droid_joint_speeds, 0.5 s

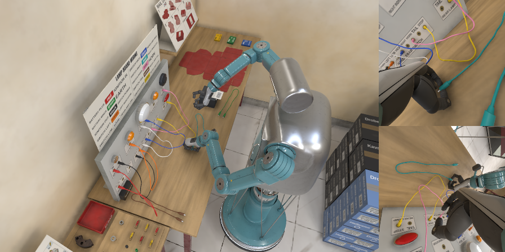R joints 95 60 -104 117 62 -35 -84, 539 -199 206, 92 7 -39, -32 69 -64, 13, tips 17 27 107, 17 66 108, 7 44 74. L joints 36 6 -61 86 -3 -78 62, 478 -5 -5, 1 0 -100, -100 -1 -1, 5, tips 17 -32 106, 18 -61 107, 7 -43 74. Torso joints 353. Base. Camera 200 877 1329, 20 -61 -77, -95 -32 0

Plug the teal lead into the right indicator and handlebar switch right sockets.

[0.00, 0.00, 0.00, 0.00, 0.00, 0.00, 0.00, 0.87, 0.000, 0.000, 0.000, 0.000, 0.000, 0.000, 0.000, 0.000, 0.000, 0.00, 0.00, 0.00, 0.00, 0.00, 0.00, 0.00, 1.00, 0.002, -0.009, -0.005, 0.003, 0.010, -0.004, 0.000, 0.000, -0.002, 0.000, 0.000, 0.000, 0.000]
